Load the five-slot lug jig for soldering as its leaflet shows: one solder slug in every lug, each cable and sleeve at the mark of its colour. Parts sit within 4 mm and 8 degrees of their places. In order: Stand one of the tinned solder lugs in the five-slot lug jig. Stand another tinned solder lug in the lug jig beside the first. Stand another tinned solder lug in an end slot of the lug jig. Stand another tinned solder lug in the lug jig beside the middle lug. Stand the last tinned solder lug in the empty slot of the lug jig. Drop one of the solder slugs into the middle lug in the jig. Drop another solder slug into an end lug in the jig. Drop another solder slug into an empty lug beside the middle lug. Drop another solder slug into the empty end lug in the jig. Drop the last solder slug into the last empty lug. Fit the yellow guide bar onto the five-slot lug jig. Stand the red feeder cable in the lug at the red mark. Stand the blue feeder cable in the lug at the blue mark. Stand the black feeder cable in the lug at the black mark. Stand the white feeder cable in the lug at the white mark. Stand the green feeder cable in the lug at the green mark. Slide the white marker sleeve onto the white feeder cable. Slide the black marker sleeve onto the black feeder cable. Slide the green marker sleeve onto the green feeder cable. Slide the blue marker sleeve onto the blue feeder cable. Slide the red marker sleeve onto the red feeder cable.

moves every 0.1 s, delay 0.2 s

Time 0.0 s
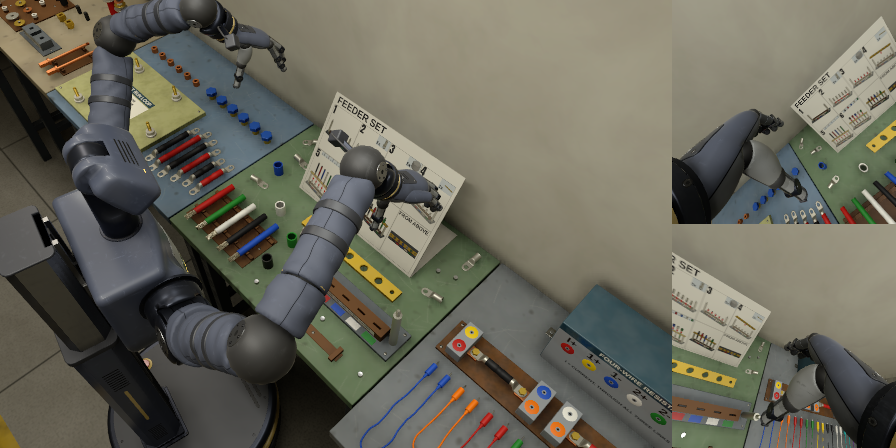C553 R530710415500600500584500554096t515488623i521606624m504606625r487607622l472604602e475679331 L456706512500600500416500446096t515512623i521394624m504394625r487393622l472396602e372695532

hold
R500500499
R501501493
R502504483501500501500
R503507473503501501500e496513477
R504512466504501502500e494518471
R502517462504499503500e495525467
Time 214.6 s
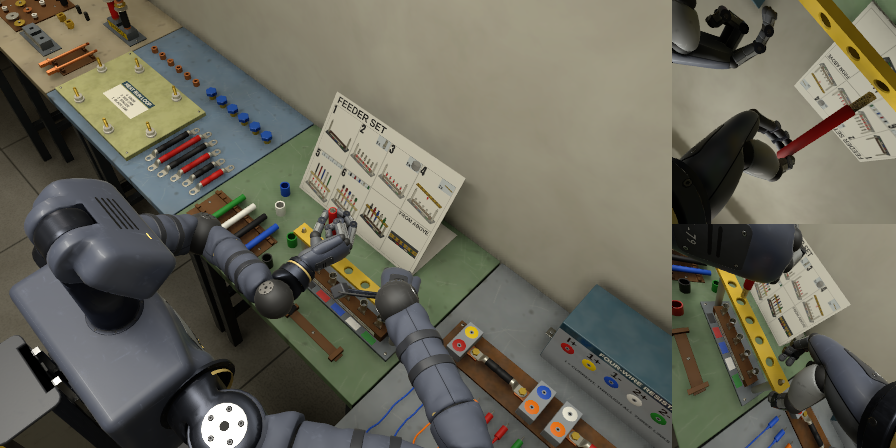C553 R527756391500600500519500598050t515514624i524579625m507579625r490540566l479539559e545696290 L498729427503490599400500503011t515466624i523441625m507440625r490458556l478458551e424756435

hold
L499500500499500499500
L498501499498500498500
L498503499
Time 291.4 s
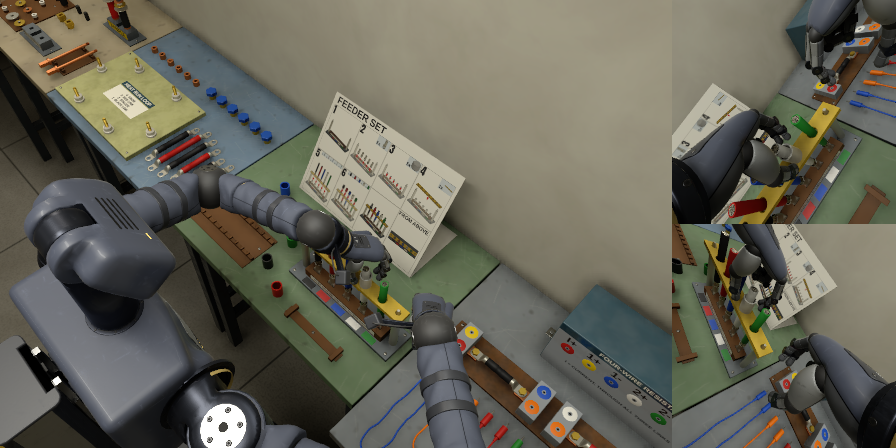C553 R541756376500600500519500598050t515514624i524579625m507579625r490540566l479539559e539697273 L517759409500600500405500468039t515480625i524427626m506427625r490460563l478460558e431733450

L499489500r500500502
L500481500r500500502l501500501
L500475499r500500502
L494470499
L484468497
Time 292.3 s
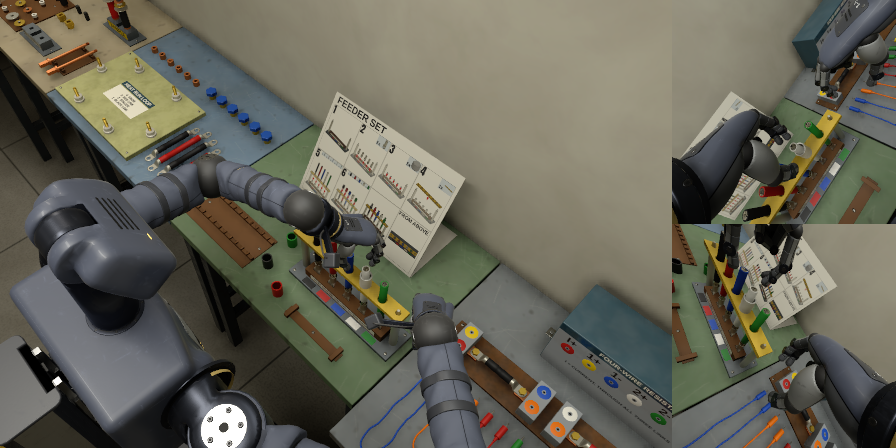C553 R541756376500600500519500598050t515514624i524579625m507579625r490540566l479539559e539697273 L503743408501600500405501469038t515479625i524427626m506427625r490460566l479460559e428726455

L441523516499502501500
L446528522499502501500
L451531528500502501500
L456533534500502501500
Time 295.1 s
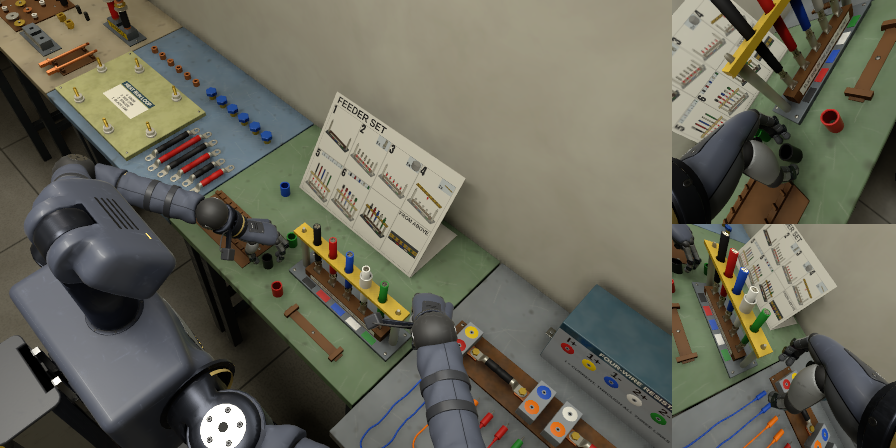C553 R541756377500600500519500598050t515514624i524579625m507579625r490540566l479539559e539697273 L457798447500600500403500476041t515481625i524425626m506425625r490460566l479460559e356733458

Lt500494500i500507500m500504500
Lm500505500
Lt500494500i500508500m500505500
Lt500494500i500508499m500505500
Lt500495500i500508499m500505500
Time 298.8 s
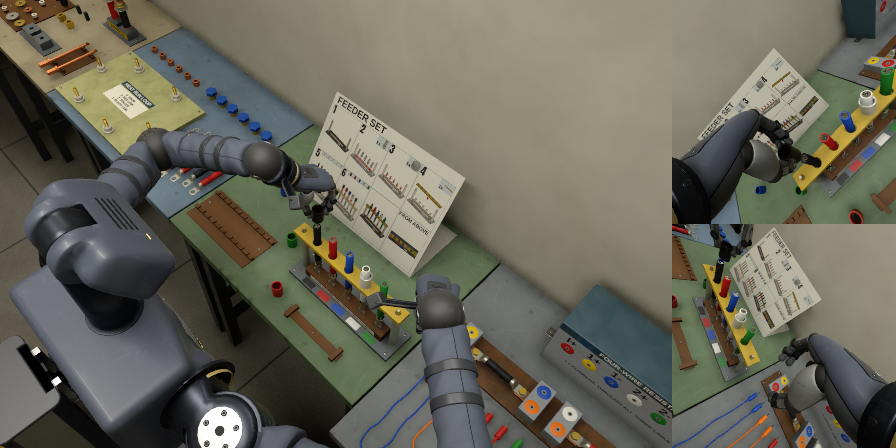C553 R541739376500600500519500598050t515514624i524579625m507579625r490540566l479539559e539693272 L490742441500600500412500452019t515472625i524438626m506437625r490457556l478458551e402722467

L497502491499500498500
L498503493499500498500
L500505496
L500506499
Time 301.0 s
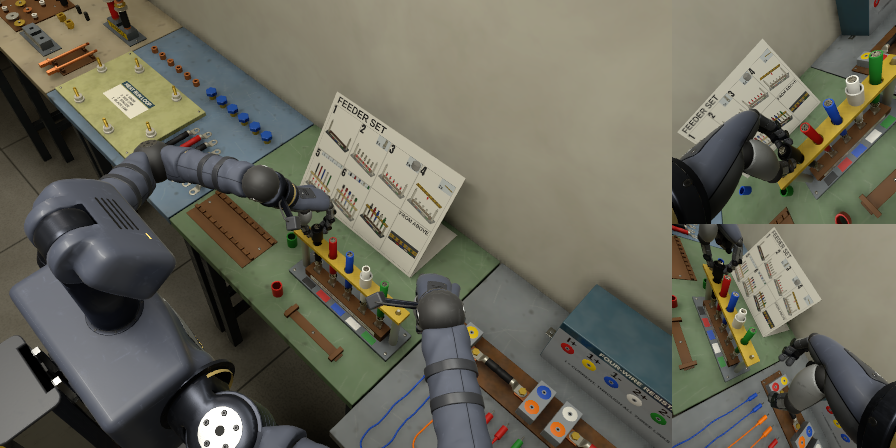C553 R541739377500600500519500598050t515514624i524579625m507579625r490540566l479539559e539693273 L489756437503600498412501452019t515472625i524438626m506437625r490457556l478458551e398730465

L500505500
L500502500
hold
hold
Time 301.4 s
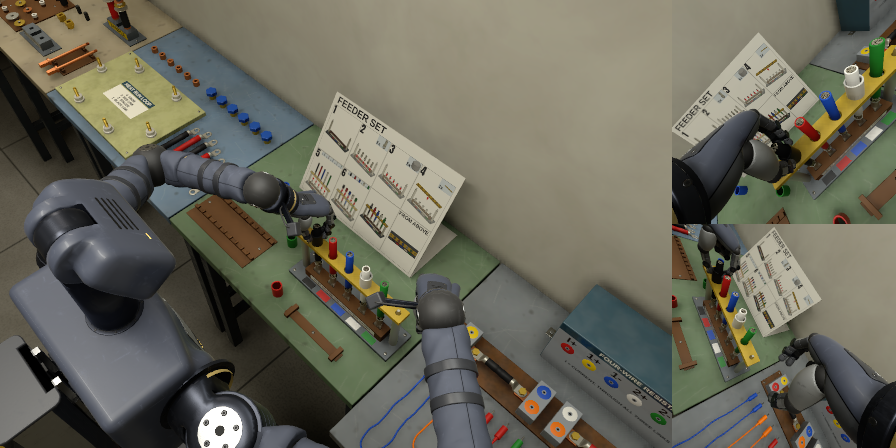C553 R541739377500600500519500598050t515514624i524579625m507579625r490540566l479539559e539693273 L489760437503600498412501452019t514472625i523439626m506437625r490457556l478458551e397732464

Lt501492498i499505498m500503499
Lt500501500i500501500m500501500
Lt500502500i500499500m500498500
Lt500502500i500497500m500497500
Lt500503500i500496500m500496500
Lt501506500i500490500m500492500r500501502l500501501
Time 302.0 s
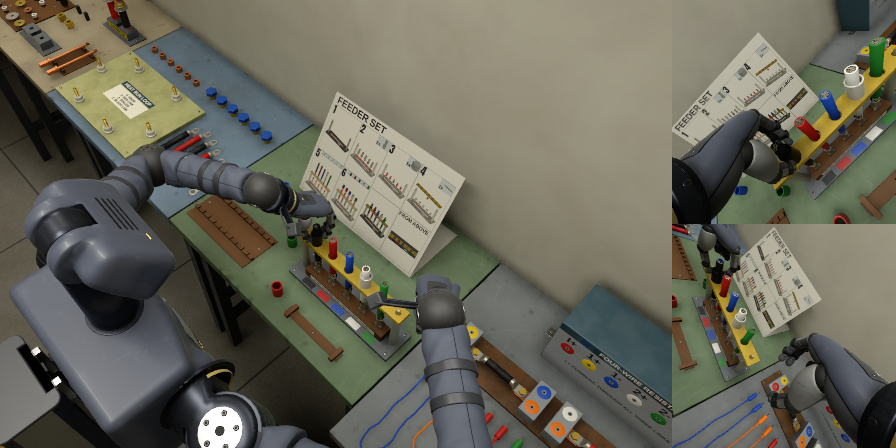C553 R541739377500600500519500598050t515514624i524579625m507579625r490540566l479539559e539693273 L489760437503600498412501452024t513475625i524437626m506435625r490457556l478458551e397732464

Li500490500r500503504l501502505
Li500493500r500501505l500501504
Lm501498500r500501503l501502504
Lt501500500r500500502l501501504
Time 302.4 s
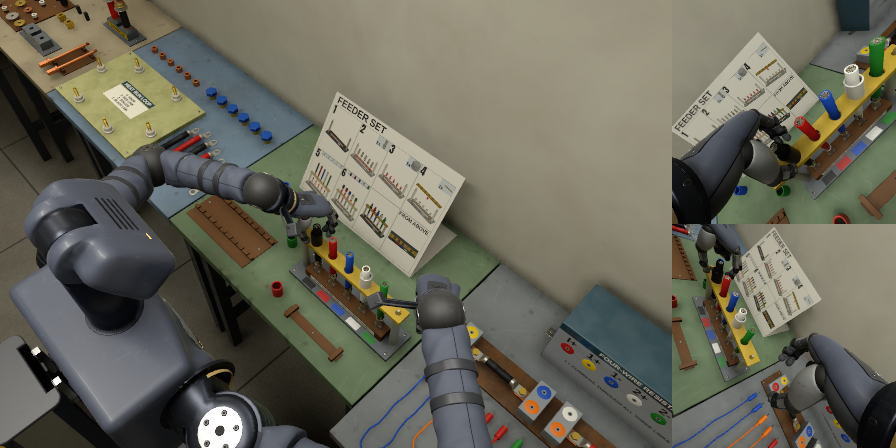C553 R541739377500600500519500598050t515514624i524579625m507579625r490540566l479539559e539693273 L489760437503600498412501452038t514480625i524427626m506427625r490459560l478460554e397732464

Lr500500502l501501504
Lr500500502l500499503
L500496499r500500502l500500502
L500488499r500500502l500500501
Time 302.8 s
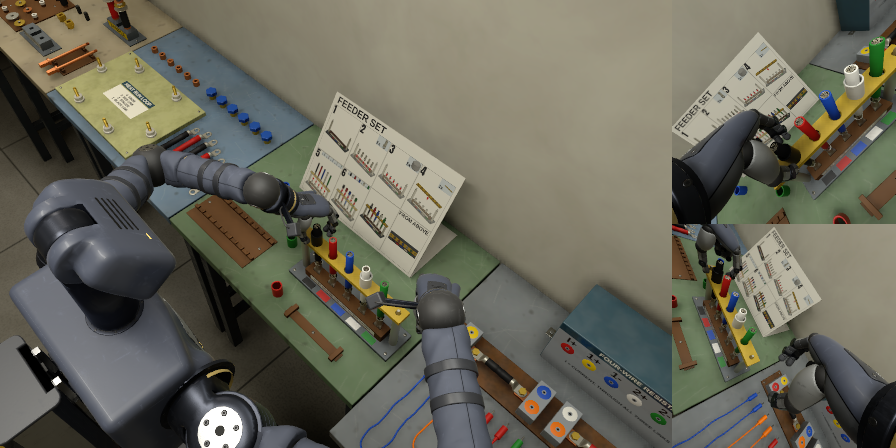C553 R541739377500600500519500598050t515514624i524579625m507579625r490540566l479539559e539693273 L489760437503600498412501452039t515480625i524426626m507426625r490459563l479461559e397732464

L500479500r500500502
L500471500r500500502e508483505
L496470506500499500500
L489474516500496501500r500501501
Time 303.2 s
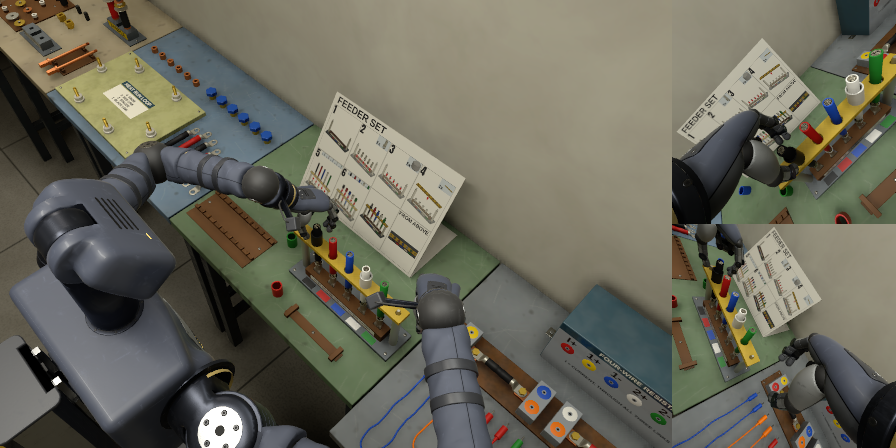C553 R541739377500600500519500598050t515514624i524579625m507579625r490540566l479539559e539693273 L489750437503600498412502452039t515480625i524426626m507426625r490459565l478461559e399728466

L481494527500494501500
L477521534501492501500
L475543536501491501500
L477551534501491501500
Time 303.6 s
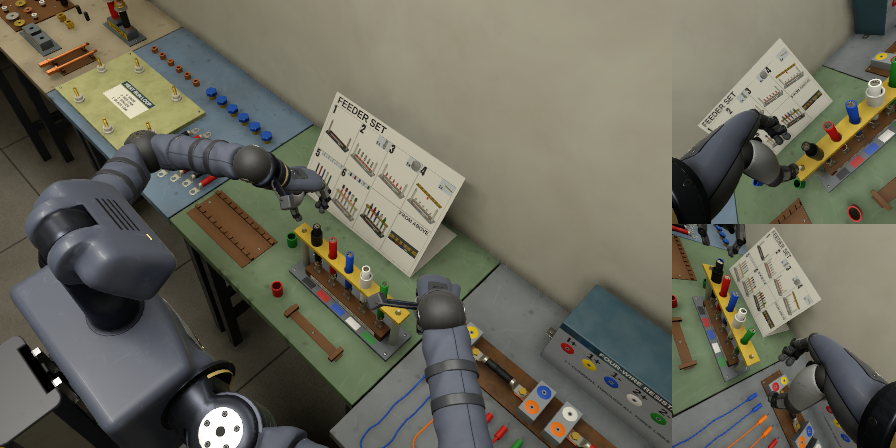C553 R541739377500600500519500598050t515514624i524579625m507579625r490540566l479539559e539693273 L481752449502600499418501443039t515480625i524426626m507426625r490460566l478461559e391725467

L480553529500491501500
L483553524500492501500e475511493
L488549517501493501500e482510494
L492542510501495500500
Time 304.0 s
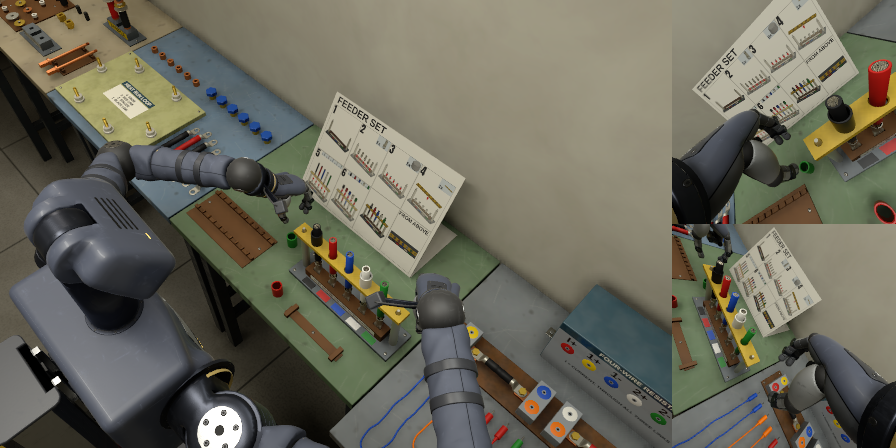C553 R541739377500600500519500598050t515514624i524579625m507579625r490540566l479539559e539693273 L474772460500600499424500435039t515480625i524426626m507426625r490460566l478461559e376731465

L496534505
L499525502500499500500
L500515500
hold
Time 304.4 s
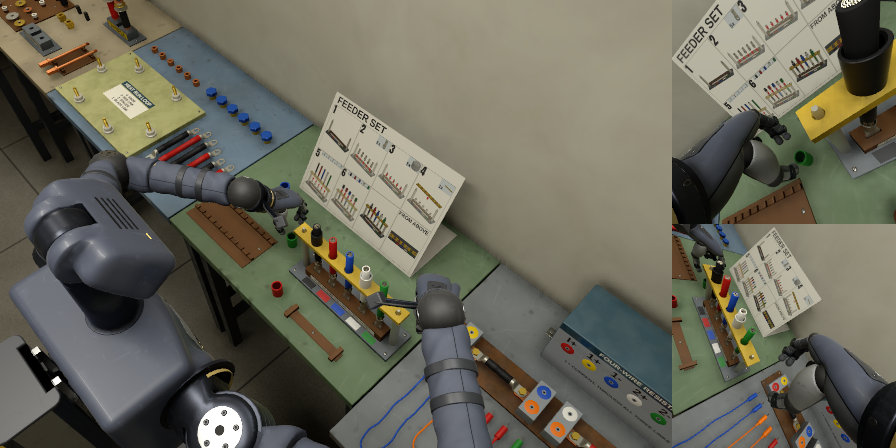C553 R541739377500600500519500598050t515514624i524579625m507579625r490540566l479539559e539693273 L471788463500600499428499431039t515480625i524426626m507426625r490460566l478461559e373736462

hold
hold
hold
L500505500t500501500i500499500m500499500
L500511500501500500500
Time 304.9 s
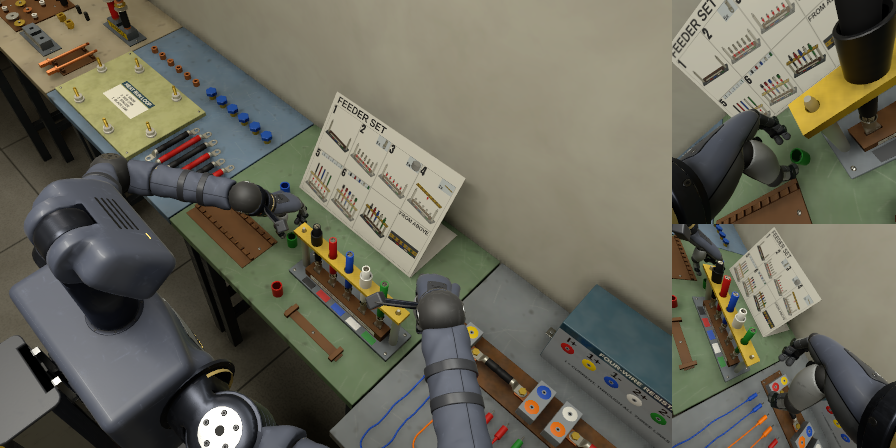C553 R541739377500600500519500598050t515514624i524579625m507579625r490540566l479539559e539693273 L471789463500600500428500431039t515480625i524426626m507426625r490460566l478461559e373736462

L500514500
L500515500
L500514500
L500512500
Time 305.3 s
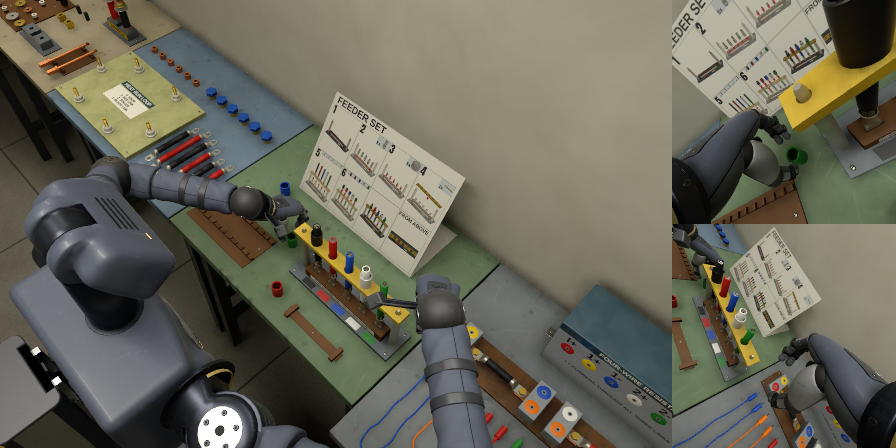C553 R541739377500600500519500598050t515514624i524579625m507579625r490540566l479539559e539693273 L471794463500600500428500431040t515481625i524425626m507425626r490460566l478461559e374738461

L499509500
L500506500
L500503500
hold
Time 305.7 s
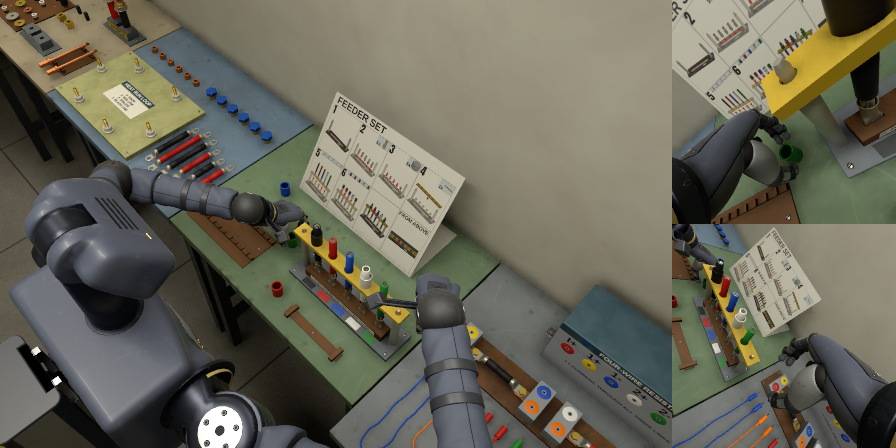C553 R541739377500600500519500598050t515514624i524579625m507579625r490540566l479539559e539693273 L471798463500600500428500431041t515481625i524425626m507425626r490460566l478461559e374740460

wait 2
Lt500493500i500507500m500506500
hold
Lt500493500i500507500m500506500
Lt500494500i500508500m500506500
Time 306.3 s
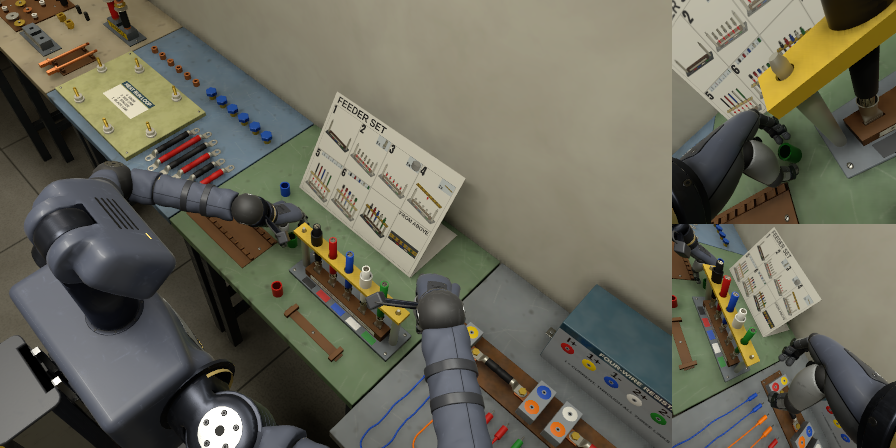C553 R541739377500600500519500598050t515514624i524579625m507579625r490540566l479539559e539693273 L471798463500600500428500431034t515478625i524429626m507428626r490460566l478461559e374740460

Lt500494500i500507500m500506500
Lt500494499i500508499m500506499
Lt500496499i500504499m500502499
Lt501490497i499505498m500503498r500500499l500499499
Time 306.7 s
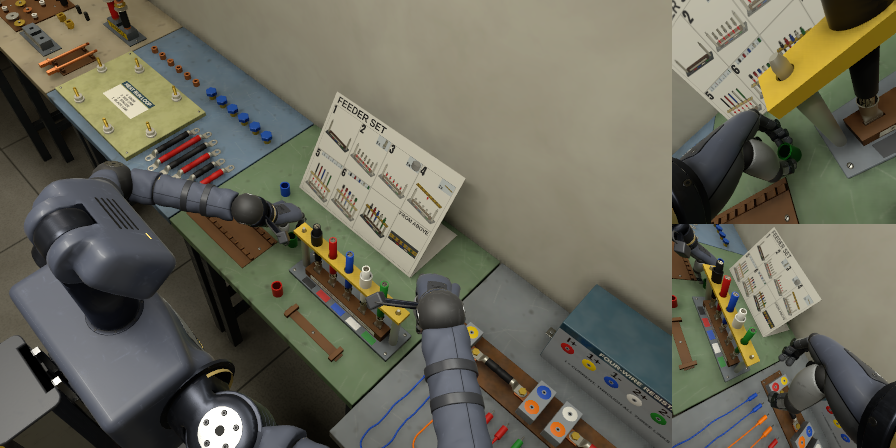C553 R541739377500600500519500598050t515514624i524579625m507579625r490540566l479539559e539693273 L471798463500600500428500431022t515472625i524436626m507435626r490460566l478461559e374740460

Lt502484495i498507497m499505497r500500497l501500497
Lt502483495i498508497m499506498l501499497
R503503497 L500495500r500500497
R507509492 L500487500t501486496r500500497l501499498
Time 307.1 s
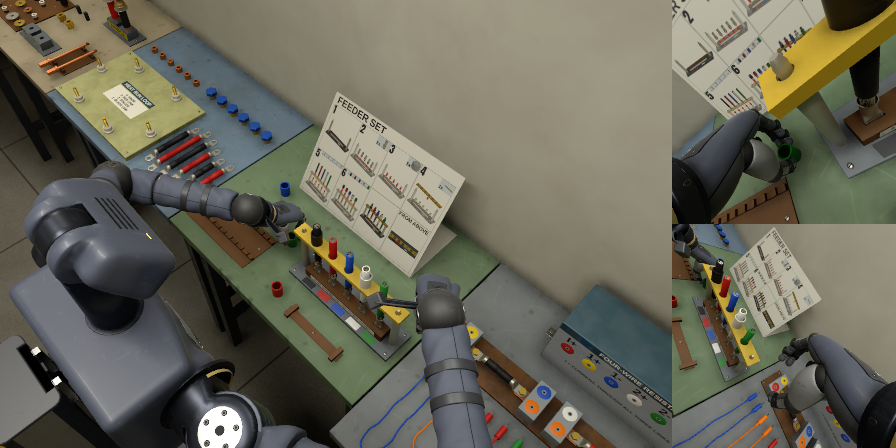C553 R541739377500600500519500598050t515514624i524579625m507579625r490540566l479539559e539693273 L471798463500600500428500431020t515471624i524437626m506435625r490460563l479461557e374740460

R513517486 L501475500l500500498
R519524480 L503465500500501500500r500500497l500500498
R522527477 L510457499500503500500e509483510
R521527477 L518450498500504500500r500499497l500499498
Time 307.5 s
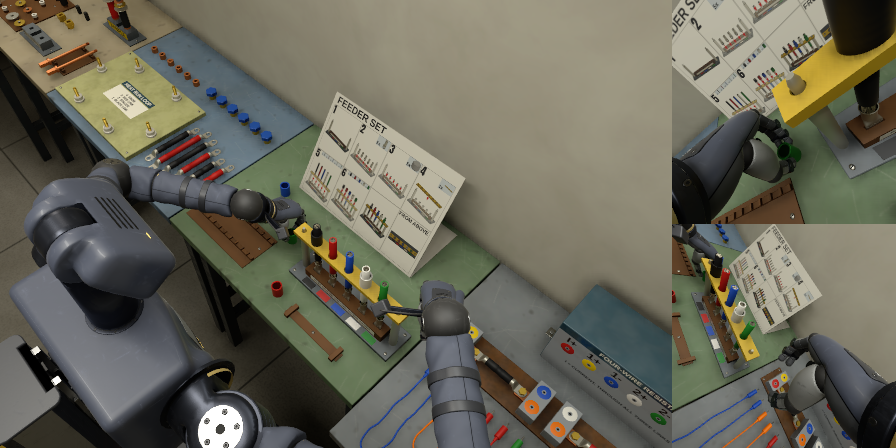C553 R545744373500600500519500598050t515514624i524579625m507579625r490540566l479539559e536696268 L471791463500600500428500431020t515471624i524437626m506435625r490460561l479460555e374737461

R517523481 L527449496500505500500
R513517486 L534452494499506500500
R508510492 L538456490499506501500r500499498l500499498
R504504497 L541458486500507500500
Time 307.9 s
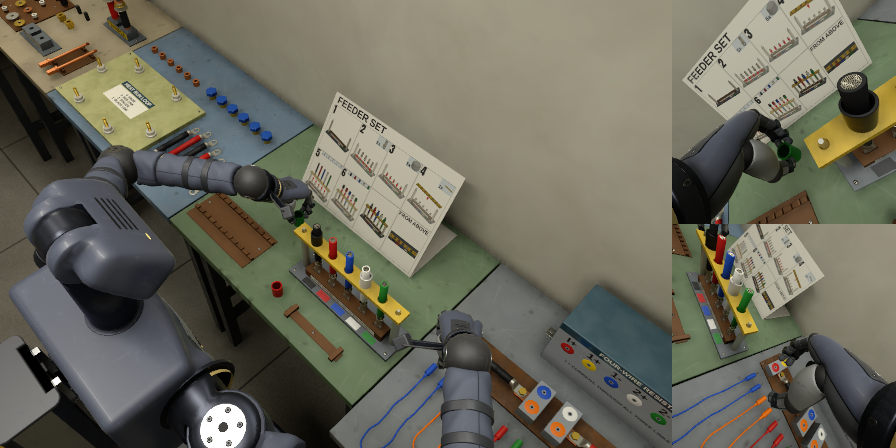C553 R554755363500600500519500598050t515514624i524579625m507579625r490540566l479539559e533699262 L483768462500600500423500437020t515471624i524437626m506435625r490459558l479459553e385731465

R501501499 L543461481500507500500e550484499
L543464475500507500500r499498499e550482496
L542467469500508500500
L540470464500508499500
